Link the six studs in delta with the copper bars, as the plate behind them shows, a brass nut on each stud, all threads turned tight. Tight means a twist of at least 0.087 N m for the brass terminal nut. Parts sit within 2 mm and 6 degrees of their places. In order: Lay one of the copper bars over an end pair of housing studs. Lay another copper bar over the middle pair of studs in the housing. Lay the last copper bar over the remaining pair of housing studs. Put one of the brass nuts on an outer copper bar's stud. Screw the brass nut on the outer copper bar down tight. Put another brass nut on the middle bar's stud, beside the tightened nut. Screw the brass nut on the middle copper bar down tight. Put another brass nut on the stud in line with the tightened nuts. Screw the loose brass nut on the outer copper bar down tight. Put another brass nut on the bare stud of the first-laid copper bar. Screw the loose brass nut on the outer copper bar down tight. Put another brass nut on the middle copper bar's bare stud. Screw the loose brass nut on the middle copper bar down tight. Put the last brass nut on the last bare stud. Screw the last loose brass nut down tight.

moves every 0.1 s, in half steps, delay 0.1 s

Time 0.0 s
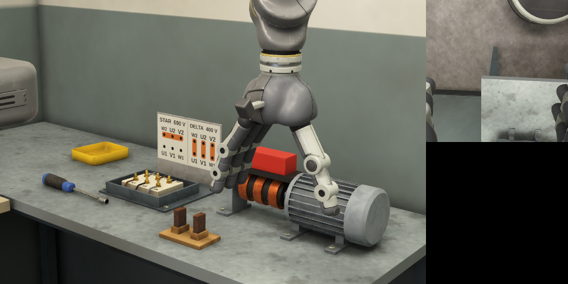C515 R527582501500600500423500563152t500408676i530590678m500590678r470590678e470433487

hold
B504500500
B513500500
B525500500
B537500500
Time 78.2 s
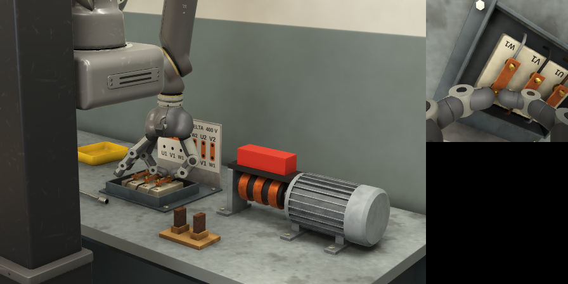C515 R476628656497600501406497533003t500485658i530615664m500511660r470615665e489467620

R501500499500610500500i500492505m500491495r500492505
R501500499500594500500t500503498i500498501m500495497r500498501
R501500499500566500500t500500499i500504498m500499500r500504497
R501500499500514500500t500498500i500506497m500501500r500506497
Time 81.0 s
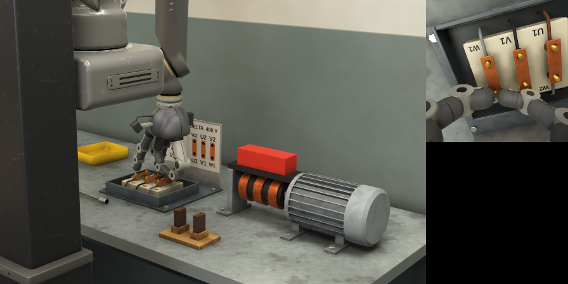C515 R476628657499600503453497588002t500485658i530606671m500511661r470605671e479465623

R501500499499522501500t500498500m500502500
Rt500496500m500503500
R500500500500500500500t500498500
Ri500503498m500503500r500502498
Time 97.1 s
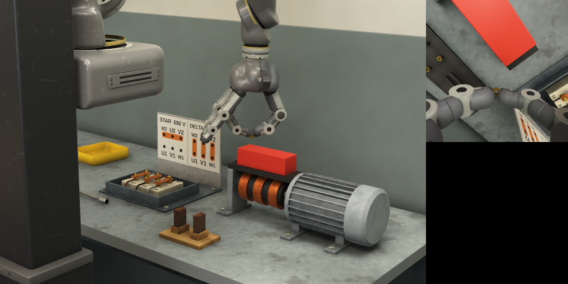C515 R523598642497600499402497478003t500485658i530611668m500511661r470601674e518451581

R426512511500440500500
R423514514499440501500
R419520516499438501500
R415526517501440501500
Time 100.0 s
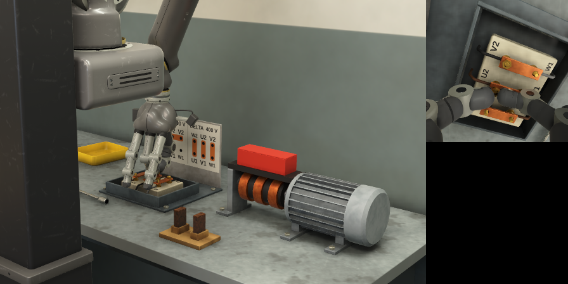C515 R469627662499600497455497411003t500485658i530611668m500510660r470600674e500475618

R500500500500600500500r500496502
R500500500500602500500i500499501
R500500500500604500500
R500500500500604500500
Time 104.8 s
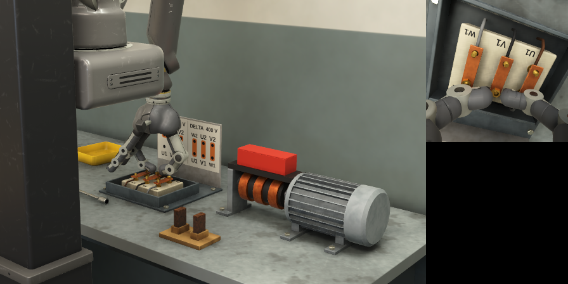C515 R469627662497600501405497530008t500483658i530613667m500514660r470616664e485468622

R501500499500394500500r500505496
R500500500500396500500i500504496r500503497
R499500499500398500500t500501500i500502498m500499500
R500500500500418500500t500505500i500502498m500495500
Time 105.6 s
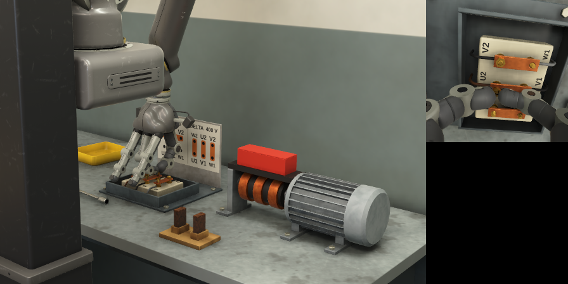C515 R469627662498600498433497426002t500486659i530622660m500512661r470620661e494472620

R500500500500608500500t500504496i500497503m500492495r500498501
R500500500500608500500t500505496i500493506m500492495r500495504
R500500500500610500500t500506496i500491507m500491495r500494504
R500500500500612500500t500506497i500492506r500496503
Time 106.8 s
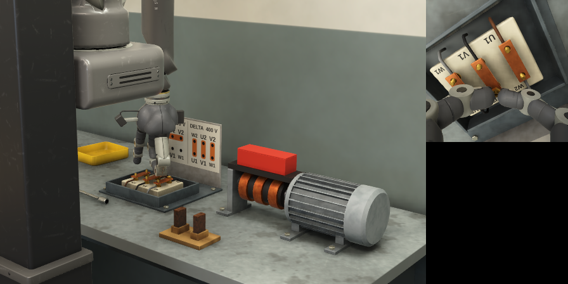C515 R469627663499600503473497596003t500485658i530609669m500511660r470609669e471466626

Rt500499500i500506496m500503500r500506496
Ri500509493r500510492
R497498500500478500500r500512491
R497500500500434500500i500508493r500509492
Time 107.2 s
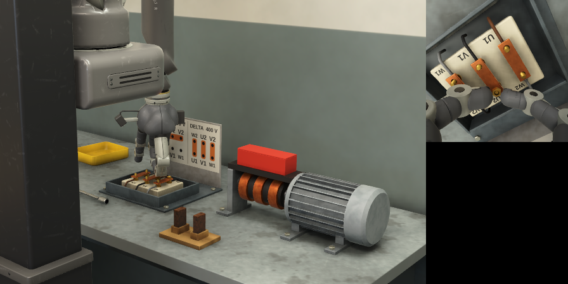C515 R469627662499600503474497597008t500483658i530615665m500514660r470614666e471466626

R501500499500402500500i500506495r500506495
R503500500500392500500i500505496r500504497
R500500500500390500500
R500500500500392500500
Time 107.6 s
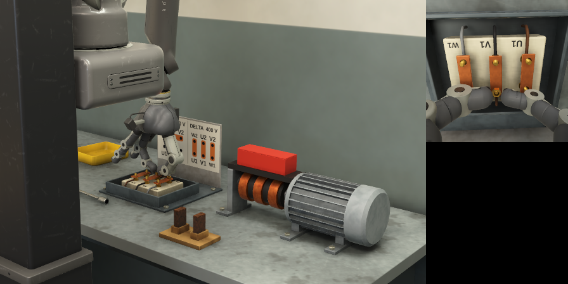C515 R469627662498600501414497551009t500483658i530624657m500515660r470625657e482468623

R500500500500392500500r500501499e542514489
R500500500500392500500
R499500499499392501500
R500500500500394500500
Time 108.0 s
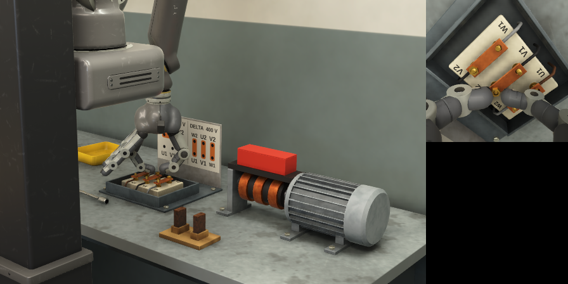C515 R469627662497600499402497480009t500483658i530623658m500515660r470623658e489470621

R503500500500408500500t500505500m500495500
R500500500500436500500
R500500500500480500500t500505500m500495500
R499500499500542500500t500500499
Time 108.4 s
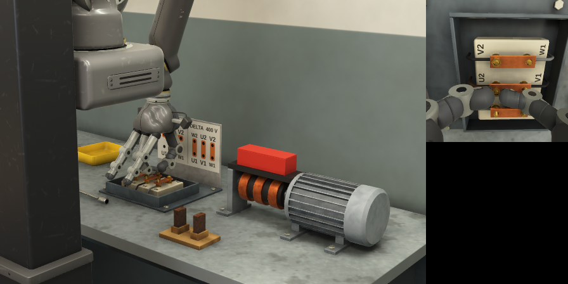C515 R469627662498600498437497423003t500486658i530623658m500512660r470623658e495473620

R499500499500588500500t500501498i500500499m500496497r500500499
R500500500500604500500t500504497i500497503m500493496r500497502
R500500500500606500500t500506496i500493506m500492494r500493506
R500500500500606500500i500492506m500492495r500493505
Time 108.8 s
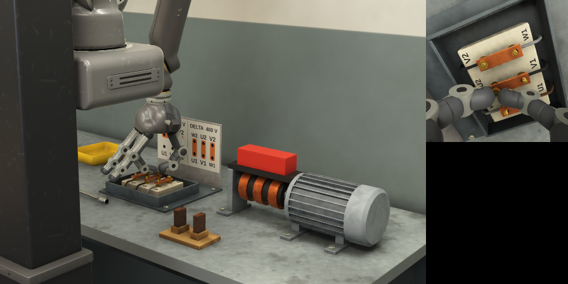C515 R469627662497600499406497465003t500485658i530621661m500511660r470619662e491471621

R500500500500608500500i500491506m500491495r500494504
R500498500500610500500i500493505r500495503
R500498500500610500500i500492505r500492505
R500498500500608500500i500492505r500492505
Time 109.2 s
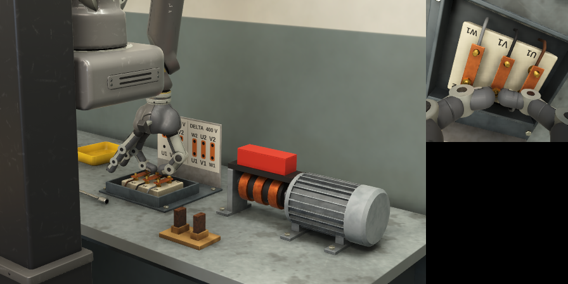C515 R469627663497600501412497547003t500485658i530611668m500511660r470611668e482468623

R500498500500600500500t500504498i500496503m500494497r500496503
R500498500500574500500t500501499i500503498m500498499r500503498
R499498499500532500500t500499500i500505496m500501500r500506496
R499500499500466500500t500497500m500503500
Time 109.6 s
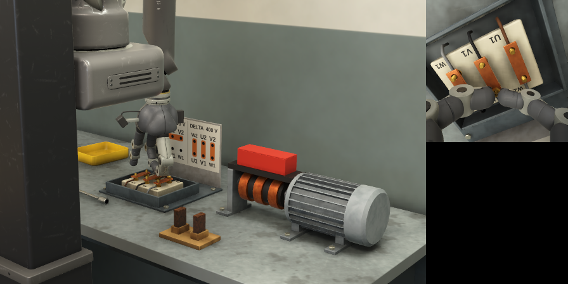C515 R469627663499600503466497594003t500485658i530606671m500511661r470606671e473466625

R501500499500410500500t500497500i500503498
R503500500500390500500t500498500i500505497m500503500r500504497
R501500499500388500500i500509494r500509494
R499500499500388500500i500510492r500511492
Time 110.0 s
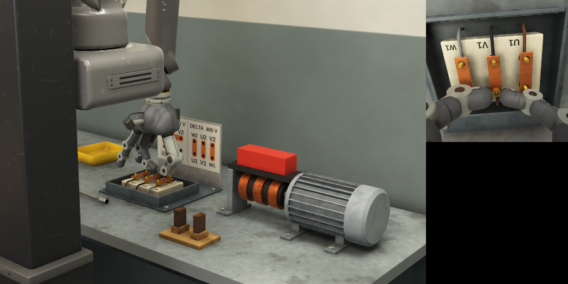C515 R469627662498600502424497565008t500483658i530611667m500514661r470611668e479467624

R500500500500388500500i500509493r500509493e541514491
R500500500500392500500i500506495r500505495
R500500500500394500500t500501500i500504497r500503497
R500500500500396500500r500503497
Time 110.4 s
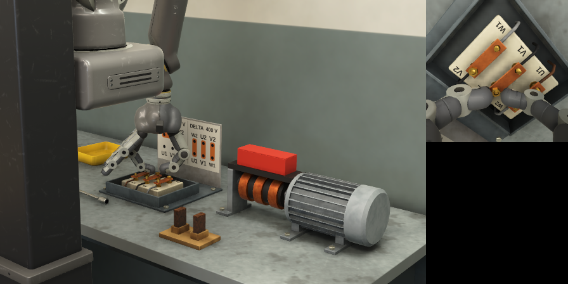C515 R469627662497600499401497484009t500482658i530623658m500515661r470622660e489470621

R500500500500400500500t500503500i500502498m500497500
R500500500500424500500t500505500m500494500
R500500500500454500500t500505500
R500500500500510500500t500500499m500494499
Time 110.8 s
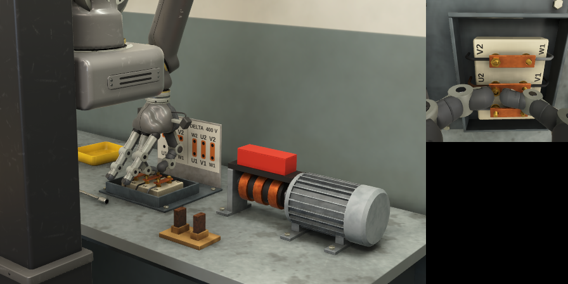C515 R469627662498600498437497422004t500485658i530624657m500512661r470621660e495473620

R499500499500570500500t500501498i500499501m500496497r500503498
R500500500500598500500t500503497i500494505m500494495r500499500
R501500501500606500500t500506496i500493506m500492494r500494505
R500500500500606500500i500493506m500492495r500492506
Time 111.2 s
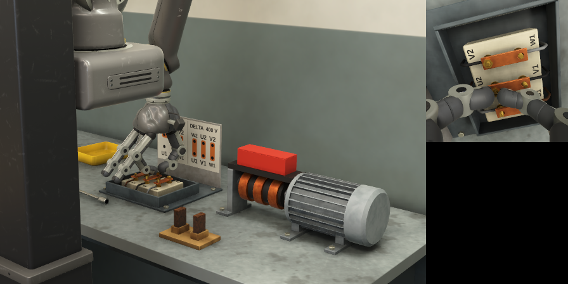C515 R469627662498600498413497451003t500485658i530623658m500511661r470622660e492472621

R500498500500606500500t500506497i500492506m500491495r500492506
R500498500500608500500i500492506r500492506
R500500500500610500500i500492506r500492505
R500500500500610500500i500492505r500492505
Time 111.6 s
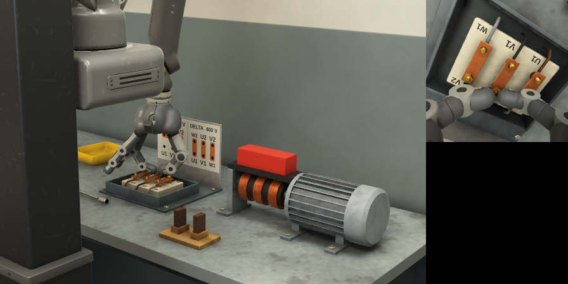C515 R469627662497600501405497532002t500485658i530613666m500511661r470613667e484468623

R500500500500610500500i500493505r500492505
R500500500500596500500t500503498i500498501m500495497r500498501
R500500500500566500500t500501500i500504497m500499500r500504498
R500498500500536500500t500499500i500504497m500501500
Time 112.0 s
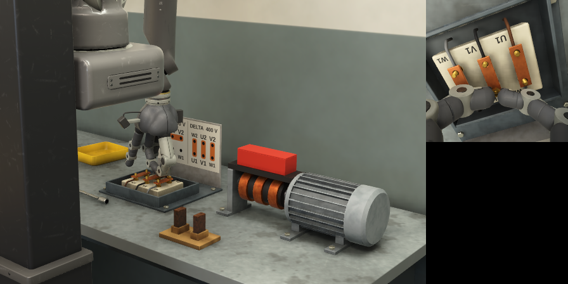C515 R469627663498600502459497591003t500485658i530607671m500511661r470604672e474466625

Rt500497500i500503498m500503500
Rt500497500r500501499
Rt500498500i500508494m500503500r500504497
R501500499500500500500r500510492
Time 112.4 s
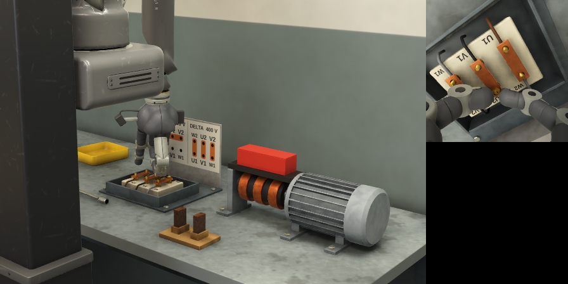C515 R469627663499600503474497597007t500483658i530605672m500513661r470609669e472466625

R500500497500478500500i500516488r500512491
R499500499500434500500t500501500i500516488r500510492
R500500500500400500500i500511491r500506495
R503500500500390500500i500505496r500504497
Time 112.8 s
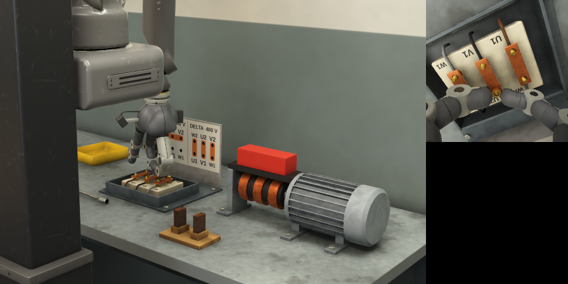C515 R469627662498600502452497588009t500483658i530615665m500515661r470621661e475466625

R501502499500390500500i500506495
R500500500500390500500r500501499
R500500500500390500500
R500500500500394500500r500502498
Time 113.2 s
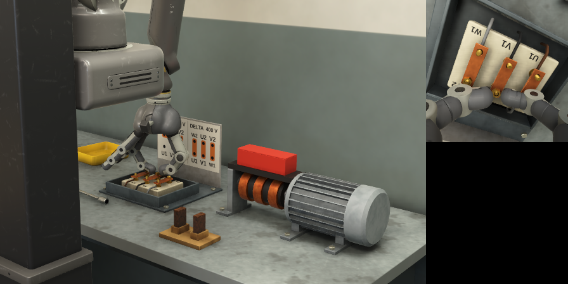C515 R469627662497600500402497520008t500483658i530623658m500515661r470623658e486469622

R500500500500396500500
R500500500500398500500r500503497
R500500500500406500500t500505500m500494500r500502498
R500500500500430500500
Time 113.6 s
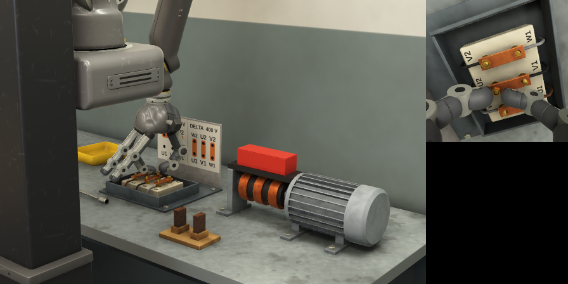C515 R469627662498600498424497435008t500483658i530623658m500515661r470622659e495473620

R501500499500468500500t500505499m500494499
R499500499500530500500t500500499m500498499
R499502499500580500500t500502497i500500499m500495496r500502498
R499502499500600500500t500505497i500496503m500492495r500498502
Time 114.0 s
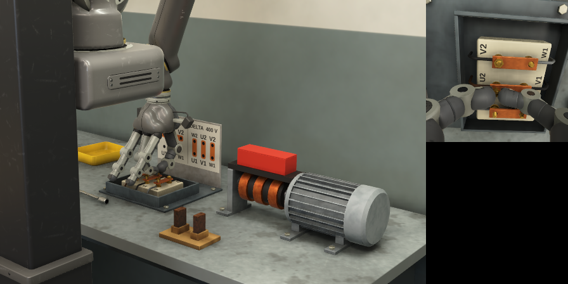C515 R469627662498600498432497427002t500486659i530623658m500511661r470622660e495473620

R500500500500606500500t500506496i500492506m500491494r500494505
R500500500500606500500i500493506m500491495r500492506
R500500500500606500500i500495503r500492506
R500500500500608500500i500498502r500494504
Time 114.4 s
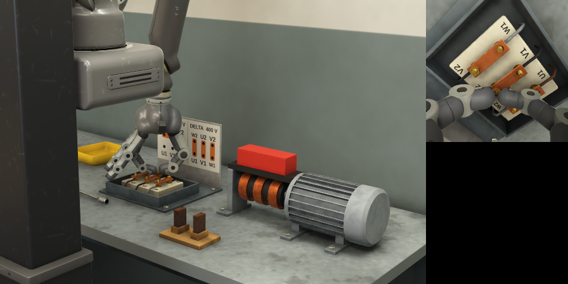C515 R469627662497600500400497498003t500485658i530612668m500511661r470615665e488470622

R500500500500610500500i500497502r500498501
R500500500500610500500i500493504
R500500500500608500500t500505497i500495503m500492495
R500500500500586500500t500502499i500499500m500496498r500503498
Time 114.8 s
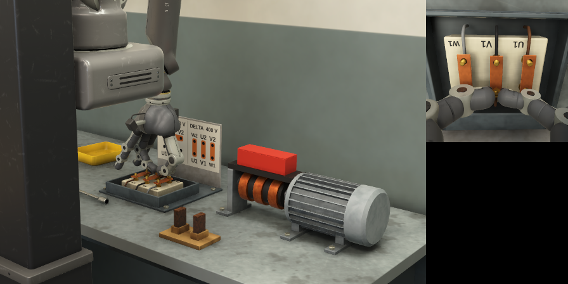C515 R469628663498600502432497574003t500485658i530607670m500511661r470604673e479467624

R500500500500554500500t500499500i500505497m500501500r500502499
R500500500500494500500t500498500m500502500
R499500499500428500500t500497500m500503500r500503498
R501500499500394500500t500498500i500506496m500504500r500508495
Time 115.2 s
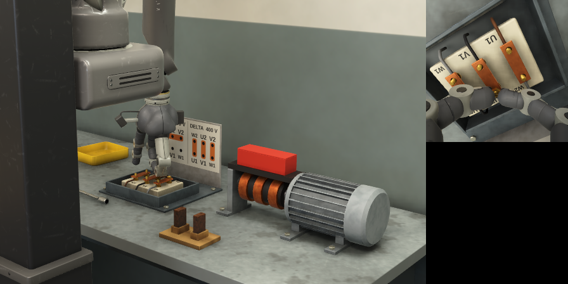C515 R469628663499600502464497593004t500485658i530609669m500512660r470604673e474466625

R501500499500388500500i500510493m500502500r500508495
R500500500500388500500i500511492r500514490
R500498500500388500500i500509493r500509494
R500500500501390501500i500506495r500507494
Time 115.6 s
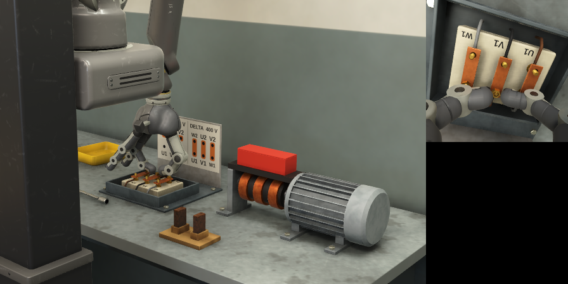C515 R469628662497600501406497535008t500483658i530618663m500515661r470613667e484469623

R501500499501392501500r500506495
R501500499500396500500i500502498r500505496
R500500500500398500500
R499500501500412500500t500505500m500494500r500505495
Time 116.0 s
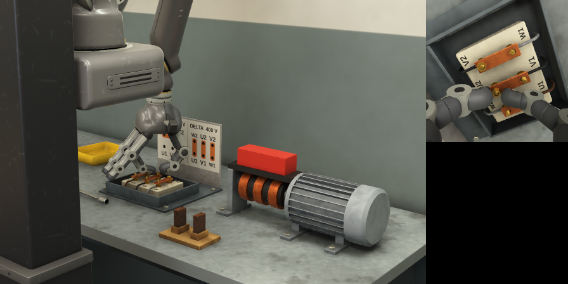C515 R469627662497600499412497453009t500483658i530623658m500515661r470620662e494472620

R501500501500438500500
R500500500500486500500t500505500m500494500r500503497e494498503
R499500499500548500500t500500499m500498498e474486508
R499502499500590500500t500502497i500501499m500495496r500502498
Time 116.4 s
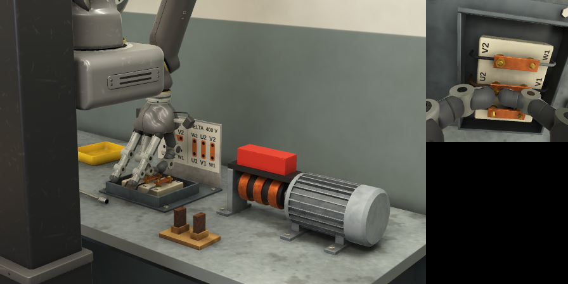C515 R469627662498600497440497420002t500486659i530622660m500511661r470620661e496474619

R500502500500604500500t500504496i500497502m500492494r500498501
R500500500500606500500t500506496i500493505m500491495r500494505
R500498500500610500500t500506497i500493506r500494505
R500498500500610500500i500495503r500495503
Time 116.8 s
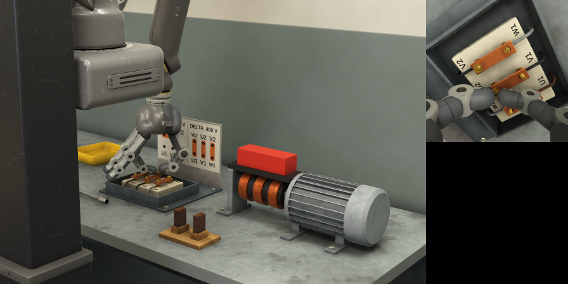C515 R469628662497600500402497483003t500485658i530615665m500511660r470615665e489470622

R501500499500612500500i500498501r500496503
R501500499500612500500i500497502r500496503
R501500499500610500500i500493504r500494503
R501500499500602500500t500504498i500495503m500494497r500498501
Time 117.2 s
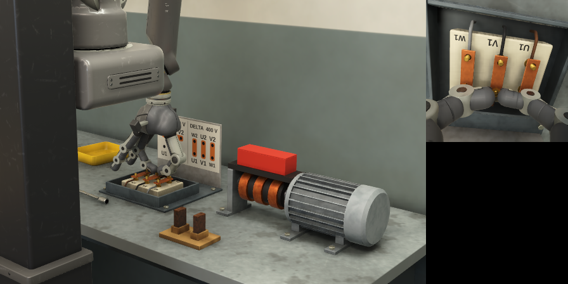C515 R469628663498600503431497572003t500485658i530609669m500511660r470609669e476467625

R501500499500574500500t500501499i500501499m500498499r500502498
R499500499500544500500t500499500i500505497m500501500r500505497
R499500499500520500500t500497500m500503500
Rm500503500
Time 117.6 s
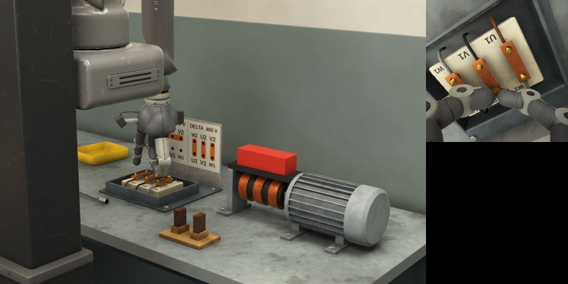C515 R469628663499600503474497596003t500485658i530608670m500511661r470610669e471466626

Rt500498500i500504497m500503500r500503498
Ri500509493r500508494
R500498500500488500500i500511491r500510492
R500498500500448500500i500510492r500509492
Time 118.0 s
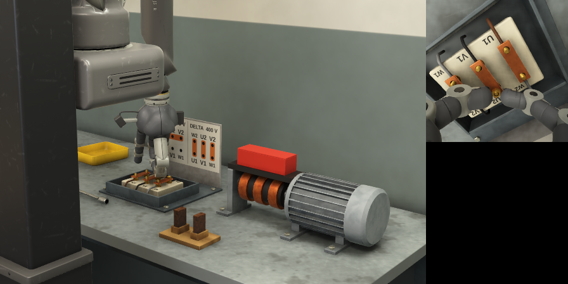C515 R469628663499600503473497596009t500483658i530615665m500515661r470616665e471466626

R501500499500408500500i500507494r500507494
R503500500499392499500t500501500
R500500500500390500500i500503498
R500500500499390501500
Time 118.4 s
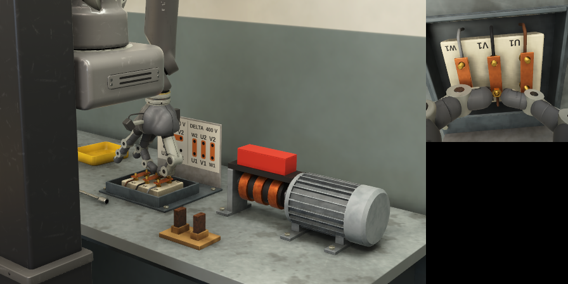C515 R469627662498600502424497565009t500483658i530623658m500515661r470624658e478467624

R501500499500392500500
R501500501500394500500
R499500499500394500500
R500500500500396500500
